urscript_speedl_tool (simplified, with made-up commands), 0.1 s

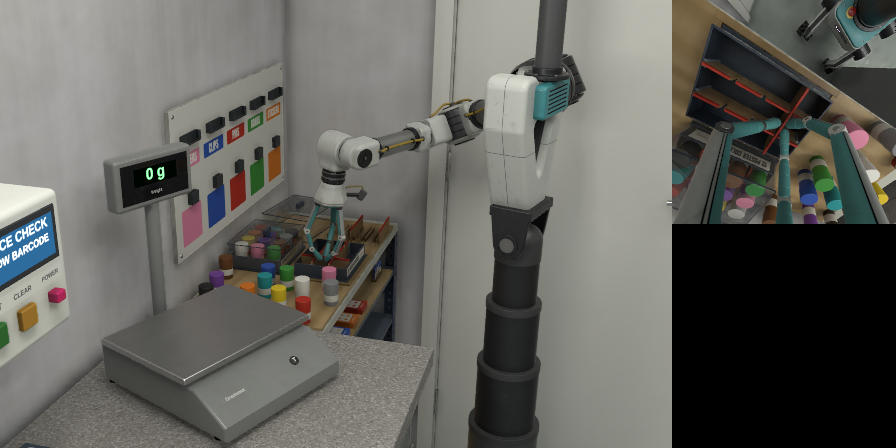R -27 821 1981, -10 99 -1, -27 -4 -96, 8, tips 0 -12 199, 7 6 199, -8 5 199. Base. Camera 878, 0 35 94, 100 0 0

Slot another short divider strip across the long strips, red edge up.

speedl(in_tool([-0.008, -0.026, -0.087, 0.00, 0.00, 0.17]), a=5)
rq_move(230)
set_thumb([0.000, 0.014, 0.000])
set_index([0.000, 0.000, 0.000])
set_middle([0.000, 0.000, 0.000])
set_base([0.000, 0.000, 0.00])
